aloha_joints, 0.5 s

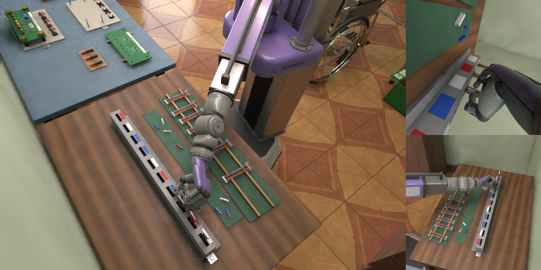R joints -44 76 90 43 -9 -118, 597 529 870, 88 17 -44, -19 98 0, 1, tips 18 33 104, 18 63 104, 7 34 81, -9 30 74, -18 32 66. Torso joints 607. Base. Camera 707 788 1593, -30 -50 -81, -90 43 7
[-0.770, 1.332, 0.090, 0.749, -0.159, -2.064, 0.01, 0.018, 0.033, 0.104, 0.018, 0.063, 0.104, 0.007, 0.034, 0.081, -0.009, 0.030, 0.074, -0.018, 0.032, 0.066, 0.607, 0.000, 0.000, 0.000]

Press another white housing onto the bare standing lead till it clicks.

[-0.770, 1.332, 0.090, 0.749, -0.159, -2.064, 0.10, 0.018, 0.027, 0.105, 0.017, 0.067, 0.105, 0.007, 0.036, 0.085, -0.009, 0.031, 0.077, -0.018, 0.033, 0.069, 0.607, 0.000, 0.000, 0.000]
